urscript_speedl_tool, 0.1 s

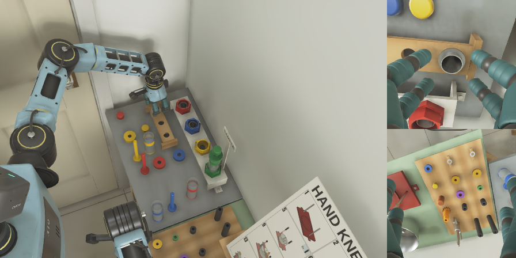R -98 1026 269, 0 100 0, -8 0 100, 112, tips 19 -66 131, 19 66 131, -19 66 131, -19 -66 131. L -73 1241 845, 1 100 0, -47 0 88, 40, tips 18 28 131, 19 -28 131, -19 -28 131, -19 28 131. Base. Camera 1308, 4 85 52, 100 -5 0

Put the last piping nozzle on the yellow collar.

speedl(in_tool([0.000, 0.000, 0.000, 0.00, 0.00, 0.00]), a=5) # right
rq_move(0) # right
set_thumb([0.000, 0.000, 0.000]) # right
set_index([0.000, 0.000, 0.000]) # right
set_middle([0.000, 0.000, 0.000]) # right
set_ring([0.000, 0.000, 0.000]) # right
speedl(in_tool([-0.001, 0.003, 0.042, 0.01, 0.01, 0.05]), a=5) # left
rq_move(181) # left
set_thumb([0.000, -0.022, 0.000]) # left
set_index([0.000, 0.014, 0.000]) # left
set_middle([0.000, 0.014, 0.000]) # left
set_ring([0.000, -0.018, 0.000]) # left
set_base([0.000, 0.000, 0.00])
